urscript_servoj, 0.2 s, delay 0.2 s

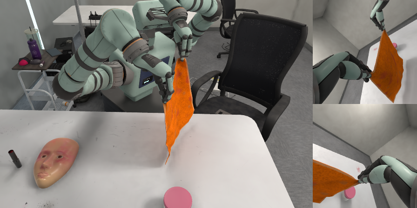R joints 113 85 -48 81 123 -107 51, 556 -352 273, 22 3 -97, 96 15 22, 0, tips 12 36 105, 18 40 105, 4 41 107. L joints 150 27 -71 74 -123 103 -141, 437 -158 274, 18 -13 -97, -94 26 -21, 0, tips 13 -39 105, 19 -45 106, 4 -31 101. Torso joints 170. Camera 881 -682 603, -59 54 -61, 68 73 0
servoj([1.9715, 1.4821, -0.8300, 1.4214, 2.1496, -1.8630, 0.8961]) # right
rq_move(255) # right
set_thumb([0.012, 0.036, 0.105]) # right
set_index([0.018, 0.040, 0.105]) # right
set_middle([0.004, 0.041, 0.107]) # right
servoj([2.6107, 0.4706, -1.2362, 1.2851, -2.1404, 1.7943, -2.4627]) # left
rq_move(255) # left
set_thumb([0.013, -0.039, 0.105]) # left
set_index([0.019, -0.045, 0.106]) # left
set_middle([0.004, -0.031, 0.101]) # left
set_torso([0.170])

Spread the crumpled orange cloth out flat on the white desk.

servoj([1.9334, 1.6281, -0.8235, 1.5234, 2.2800, -1.9049, 0.9044]) # right
set_thumb([0.015, 0.060, 0.096]) # right
set_index([0.016, 0.027, 0.099]) # right
set_middle([0.004, 0.032, 0.101]) # right
servoj([2.6303, 0.4064, -1.1943, 1.3062, -2.1320, 1.8359, -2.4086]) # left
set_thumb([0.015, -0.059, 0.096]) # left
set_index([0.016, -0.027, 0.098]) # left
